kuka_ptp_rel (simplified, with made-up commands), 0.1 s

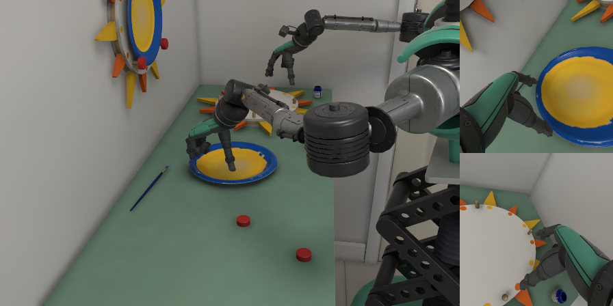R joints 75 63 -63 105 48 -76 72, 593 -300 89, 6 11 -99, 88 -47 0, 96, tips 15 -13 123, 24 106 124, 6 106 125, -10 40 66, -22 39 60. L joints 93 72 -91 115 61 -54 42, 541 253 58, 0 0 -100, -98 18 0, 96, tips 15 12 123, 24 -104 125, 6 -107 126, -9 -40 66, -22 -39 60. Torso joints 192. Base. Camera 18 1131 603, 42 -78 -46, -89 -46 -3

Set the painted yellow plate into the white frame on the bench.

R: PTP_REL {A1 -0.08, A2 -1.15, A3 -0.23, A4 1.21, A5 -1.04, A6 -1.42, A7 1.76}
L: PTP_REL {A1 -0.30, A2 1.20, A3 0.50, A4 -2.20, A5 3.73, A6 2.19, A7 -3.06}
